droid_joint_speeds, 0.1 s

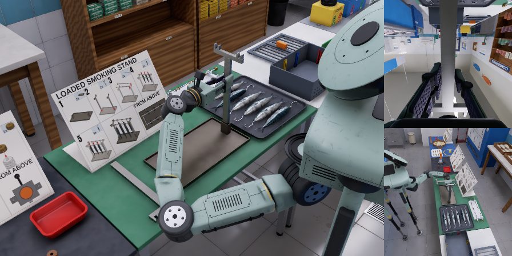R joints -48 76 72 115 28 47 59, 605 -277 245, -26 -97 0, 97 -26 0, 25. Torso joints 619. Base. Camera 100 786 947, 41 -67 -61, -86 -50 -2

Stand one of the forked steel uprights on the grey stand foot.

[-0.05, -0.12, 0.11, 0.03, 0.07, 0.02, 0.08, 1.00, 0.000, 0.000, 0.000, 0.00]
